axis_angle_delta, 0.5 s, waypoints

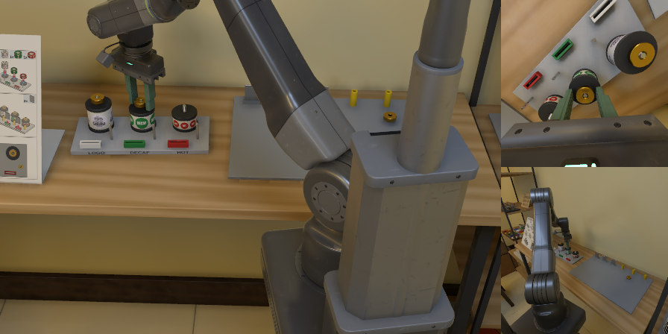R 569 335 79, 0 0 -100, 68 73 0, 39. Base. Camera -807 298 975, 77 -12 -62, -14 -99 1

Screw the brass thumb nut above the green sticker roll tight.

position: 0.0 0.0 0.0; rotation: 0.00 0.01 1.00 25.1; gripper: 0.0
base: 0.0 0.0 -0.1
